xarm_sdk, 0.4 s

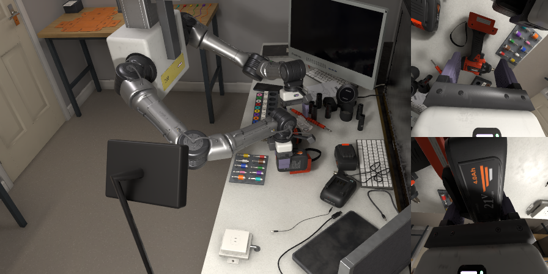R 586 -180 133, 0 0 -100, 41 -91 0, 63. L 599 -26 225, 13 -22 -97, -87 -50 0, 68. Base. Camera 816 -1203 1091, -36 70 -62, 92 37 -12
right.set_servo_cartesian([585.7, -179.9, 132.5, -179.9, 0.0, 24.4])
right.set_gripper_position(571)
left.set_servo_cartesian([599.4, -26.0, 224.8, 179.9, -14.9, -60.3])
left.set_gripper_position(619)
base.move(0.0, 0.0, 0.0)

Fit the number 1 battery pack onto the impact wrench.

right.set_servo_cartesian([585.9, -180.1, 134.8, -179.9, -0.3, 24.4])
right.set_gripper_position(452)
left.set_servo_cartesian([599.6, -26.2, 133.0, 180.2, -14.9, -60.4])
base.move(0.2, 0.0, 0.0)
